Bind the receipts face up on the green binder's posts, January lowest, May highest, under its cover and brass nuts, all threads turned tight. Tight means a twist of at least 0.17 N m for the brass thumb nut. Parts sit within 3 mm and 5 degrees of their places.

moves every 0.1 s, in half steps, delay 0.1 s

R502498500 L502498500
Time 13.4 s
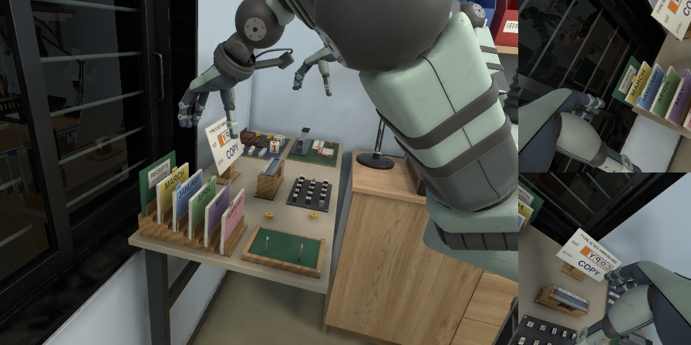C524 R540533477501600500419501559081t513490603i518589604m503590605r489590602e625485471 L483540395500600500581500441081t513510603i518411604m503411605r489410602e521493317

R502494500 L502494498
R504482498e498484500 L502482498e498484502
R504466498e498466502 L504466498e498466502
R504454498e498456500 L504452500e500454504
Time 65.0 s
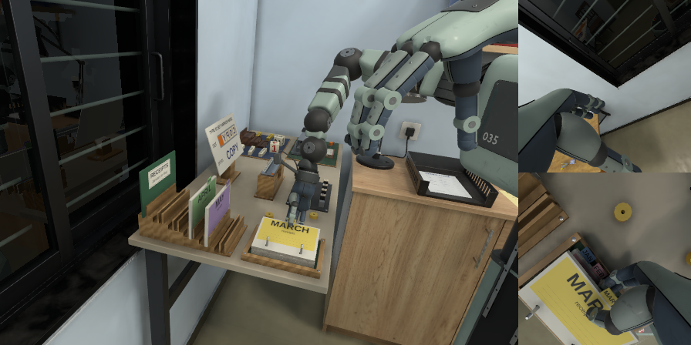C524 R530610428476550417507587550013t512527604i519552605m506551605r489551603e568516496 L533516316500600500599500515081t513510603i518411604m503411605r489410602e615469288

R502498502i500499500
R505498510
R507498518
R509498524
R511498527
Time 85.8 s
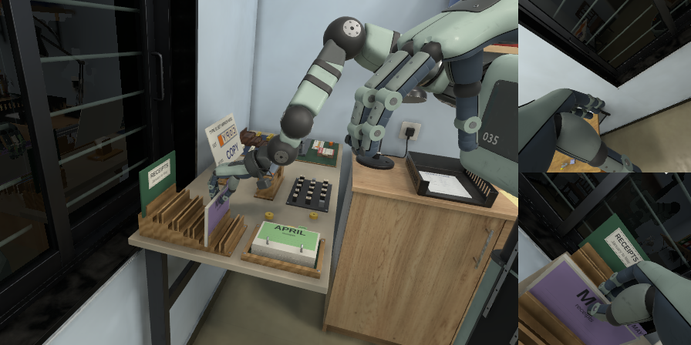C524 R484595429475597506407474527005t512531605i517549605m503548606r489549603e549500448 L533516316500600500599500515081t513510603i518411604m503411605r489410602e615469287

Ri500495500m500500499r500501499
Rt501510497i500498499m500497499r500498499
Rt501517495i500496497m500495498r500499500
Rt502522492i499492496m501493497r501498499
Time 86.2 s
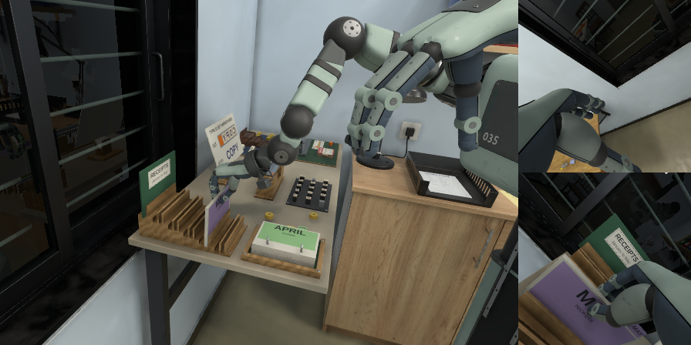C524 R484595429475597506407474527004t513531605i518547606m503548606r489549602e549500448 L533516316500600500599500515081t513510603i518411604m503411605r489410602e615469287

Ri499491496r501497499
R502494502
R502480502m500492497
R502462502
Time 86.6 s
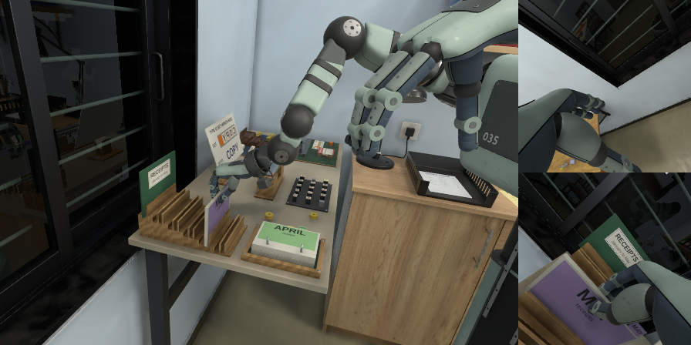C524 R484594429475597506407474526003t512533605i517548605m504548606r490549602e549500448 L533516316500600500599500515081t513510603i518411604m503411605r489410602e615469287

R506440502498502500500
R510426505494506498500
R520442509484512493500
R529474512475516487500
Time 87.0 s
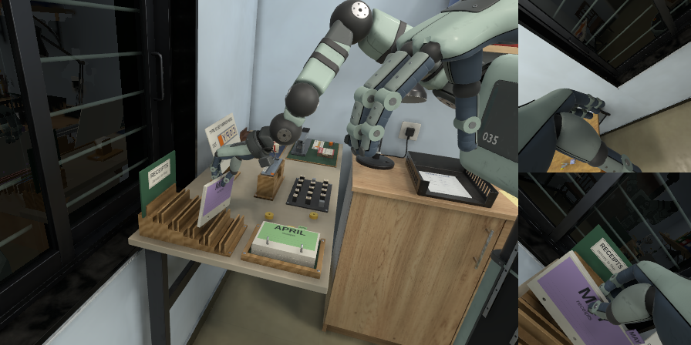C524 R485582430476597504408476530002t513533605i517548605m503547606r490547602e552491451 L533516316500600500599500515081t513510603i518411604m503411605r489410602e615469287

R529496514471520484500
R529504516471520484500
R531510514471520484500
R531510514473518487500
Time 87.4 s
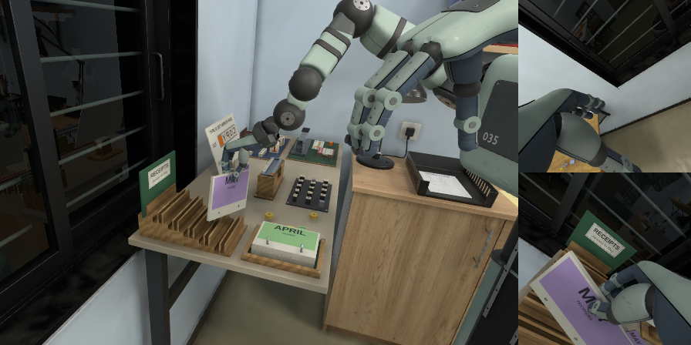C524 R492581432487598486412495546002t513533605i517548605m503546606r490546602e555488460 L533516316500600500599500515081t513510603i518411604m503411605r489410602e615469287

R533510514473518487500e511514551
R533510514471520484500
R533512514471520484500
R531510514471518484500t500519492i500490496
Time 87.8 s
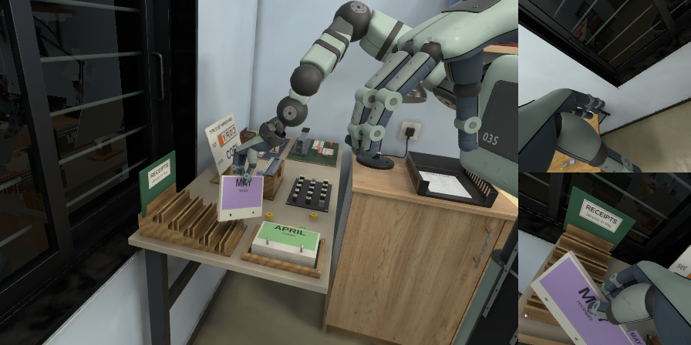C524 R499584434494594467420515558002t513533605i517548605m503546606r490546601e558490471 L533516316500600500599500515081t513510603i518411604m503411605r489410602e615469288

R531510514471518484500
R531510514473520487500
R533512514473520487500
R533512512471518486500
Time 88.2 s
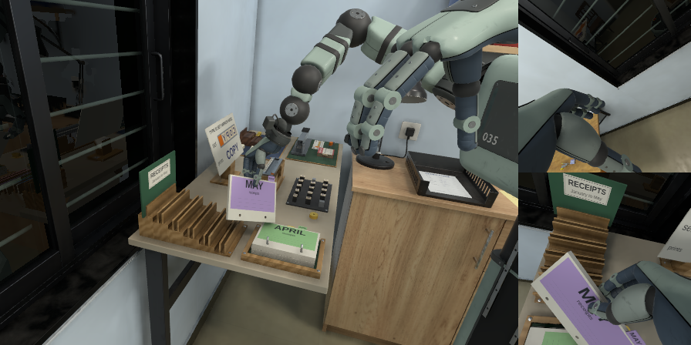C524 R505586436497585448431536563002t513533605i517548605m503546606r490546601e562493482 L533516316500600500599500515081t513510603i518411604m503411605r489410602e615469288

R533512512471518484500
R535514512471520484500
R533514512473520485500
R533514512473518487500
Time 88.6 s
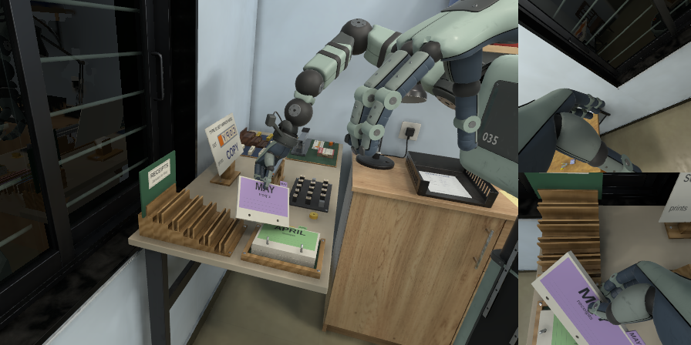C524 R512589438497572431446557562002t513533605i517548605m503546606r490546601e568498492 L533516316500600500599500515081t513510603i518411604m503411605r489410602e615469288

R534516510471518486500t499518493m501493496
R534518508471520486500
R532518508473518485500
R534520508471518484500
